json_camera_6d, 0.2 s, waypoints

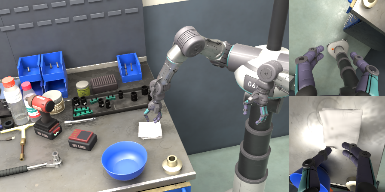R 30 99 1417, -18 80 57, 98 7 21, 18, tips 0 -15 96, 8 14 97, -8 14 97. L 363 70 1149, -17 86 48, -59 -48 65, 45, tips 0 29 96, 8 -27 97, -8 -28 97. Camera 985, -7 -81 -58
{"right": {"position": [0.030, 0.099, 1.417], "rotation": [-0.128, -0.590, 0.797, 0.976, 0.070, 0.209], "gripper": 0.018, "thumb": [0.000, -0.015, 0.096], "index": [0.008, 0.014, 0.097], "middle": [-0.008, 0.014, 0.097]}, "left": {"position": [0.363, 0.070, 1.149], "rotation": [-0.787, 0.175, -0.592, -0.594, -0.479, 0.647], "gripper": 0.045, "thumb": [0.000, 0.029, 0.096], "index": [0.008, -0.027, 0.097], "middle": [-0.008, -0.028, 0.097]}}

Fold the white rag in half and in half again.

{"right": {"position": [0.022, 0.098, 1.413], "rotation": [-0.083, -0.578, 0.812, 0.995, 0.004, 0.104], "gripper": 0.026, "thumb": [0.000, -0.020, 0.096], "index": [0.008, 0.019, 0.097], "middle": [-0.008, 0.019, 0.097]}, "left": {"position": [0.362, 0.069, 1.150], "rotation": [-0.787, 0.175, -0.592, -0.593, -0.479, 0.647], "gripper": 0.045, "thumb": [0.000, 0.029, 0.096], "index": [0.008, -0.027, 0.097], "middle": [-0.008, -0.029, 0.097]}}
